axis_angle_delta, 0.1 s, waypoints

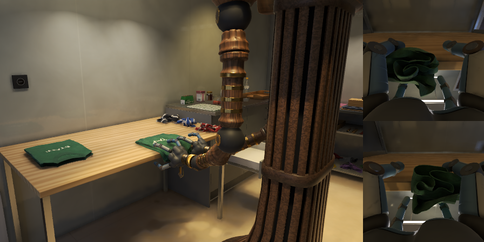R 629 -91 796, 100 0 -3, 3 71 71, 132, tips 0 -77 179, 74 0 179, 0 74 179, -74 0 179. L 629 100 794, 100 -1 -3, -2 71 -70, 132, tips 0 77 179, 74 0 179, 0 -74 179, -76 0 179. Base. Camera -463 1078 1319, 68 -70 -22, -72 -69 0

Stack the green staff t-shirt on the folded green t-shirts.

right position: -0.3 0.1 0.1; rotation: -0.06 1.00 0.00 2.1; gripper: 12.7; thumb: 0.0 0.3 0.0; index: -0.1 0.0 0.0; middle: 0.0 -0.3 0.0; ring: 0.3 0.0 0.0
left position: -0.3 0.0 0.2; rotation: -0.06 1.00 0.00 2.1; gripper: 12.8; thumb: 0.0 -0.3 0.0; index: -0.2 0.0 0.0; middle: 0.0 0.2 0.0; ring: 0.4 0.0 0.0
base: 0.0 0.0 0.0
